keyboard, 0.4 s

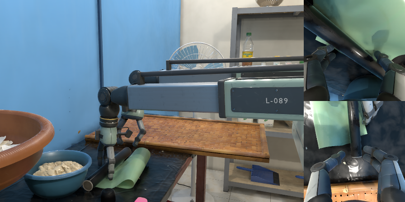R -91 351 1046, -16 93 -34, -94 -4 34, 44, tips 0 -31 145, 12 30 146, -12 30 147. L -151 398 909, -7 100 -2, 36 1 -93, 96, tips 0 57 145, 12 -56 146, -12 -56 147. Camera 415, 0 18 98, 100 0 0

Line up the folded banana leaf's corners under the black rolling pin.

R> a7 s2 z15 thumb 0 -6 0 index 0 7 0 middle 0 7 0 L> x2
